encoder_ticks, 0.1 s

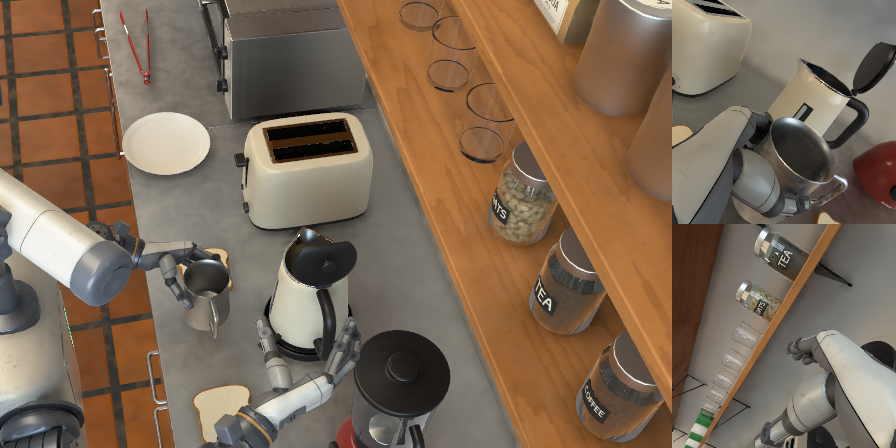R joints 13 33 1 144 49 -44 101, 408 -73 545, 26 95 17, 96 -27 3, 96, tips 15 -12 123, 21 106 124, 4 106 125, -13 107 122, -28 104 102. L joints -36 18 29 99 110 -41 -17, 330 293 141, 49 -77 -40, -84 -54 0, 74, tips 16 -3 124, 20 -91 125, 4 -92 125, -13 -92 121, -28 -86 109. Torso joints 789. Camera 186 -705 1569, 23 60 -77, 96 -26 9
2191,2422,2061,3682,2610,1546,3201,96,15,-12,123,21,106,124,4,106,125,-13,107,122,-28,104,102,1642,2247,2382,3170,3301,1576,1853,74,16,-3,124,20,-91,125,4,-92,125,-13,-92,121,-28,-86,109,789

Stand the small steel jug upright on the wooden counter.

2190,2422,2061,3682,2610,1547,3200,96,15,-12,123,21,106,124,4,106,125,-13,107,122,-28,104,102,1694,2207,2381,3048,3329,1518,1730,59,18,-43,118,20,-70,124,4,-79,124,-12,-86,121,-28,-86,109,789
